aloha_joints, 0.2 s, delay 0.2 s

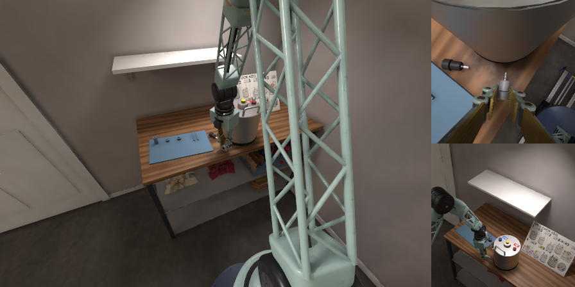R joints 11 31 123 -11 22 -115, 661 -151 47, 7 -9 -99, -91 -41 -3, 27. Torso joints 20. Camera 57 176 658, 69 -31 -66, -41 -91 0
[0.198, 0.534, 2.149, -0.194, 0.375, -2.012, 0.15, 0.020]

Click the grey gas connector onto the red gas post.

[0.304, 0.415, 2.244, 0.249, 0.315, -2.129, 0.10, 0.020]
